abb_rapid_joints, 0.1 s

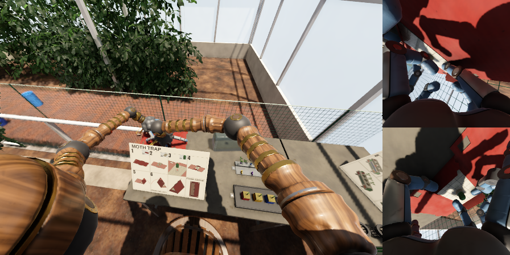R joints -12 76 -105 72 58 -69 86, 650 297 845, 36 6 -93, 92 15 36, 56, tips 0 -39 163, 146 0 158, 0 37 168, -145 0 158. L joints 61 61 -91 65 108 -71 -89, 735 366 834, 9 -67 -74, -8 73 -68, 11, tips 0 -3 177, 35 0 132, 0 -34 132, -34 0 132. Torso joints 387. Base. Camera 111 16 1631, 66 12 -74, 17 -98 0
T_ROB_R: MoveAbsJ [-12.3,75.7,-104.7,72.2,57.9,-69.0,86.3], vmax, fine, tool0;
T_ROB_R: g_MoveTo 56.5;
T_ROB_R: Set_thumb [0.0,-38.7,162.9];
T_ROB_R: Set_index [145.7,-0.4,157.7];
T_ROB_R: Set_middle [0.0,37.4,168.3];
T_ROB_R: Set_ring [-145.3,0.4,157.7];
T_ROB_L: MoveAbsJ [61.0,61.4,-90.6,64.8,107.6,-71.2,-88.6], vmax, fine, tool0;
T_ROB_L: g_MoveTo 11.0;
T_ROB_L: Set_thumb [0.0,-3.4,177.0];
T_ROB_L: Set_index [34.6,-0.3,132.1];
T_ROB_L: Set_middle [0.2,-34.0,131.8];
T_ROB_L: Set_ring [-34.3,-0.2,132.0];
Set_torso [387.3];
Set_base [0.0,0.0,0.0];

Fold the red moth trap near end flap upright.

T_ROB_R: MoveAbsJ [-12.6,75.5,-105.0,71.4,57.0,-68.5,86.5], vmax, fine, tool0;
T_ROB_R: g_MoveTo 51.7;
T_ROB_R: Set_thumb [0.0,-32.7,164.9];
T_ROB_R: Set_index [145.6,-0.4,157.8];
T_ROB_R: Set_middle [-0.1,37.3,168.7];
T_ROB_R: Set_ring [-145.6,0.4,157.5];
T_ROB_L: MoveAbsJ [60.6,61.0,-91.0,64.2,107.3,-71.2,-88.8], vmax, fine, tool0;
T_ROB_L: g_MoveTo 41.5;
T_ROB_L: Set_thumb [0.0,27.6,189.0];
T_ROB_L: Set_index [34.6,-0.3,132.3];
T_ROB_L: Set_middle [0.3,-34.1,131.7];
T_ROB_L: Set_ring [-33.9,-0.2,131.5];
Set_torso [386.2];
Set_base [0.1,0.0,0.0];
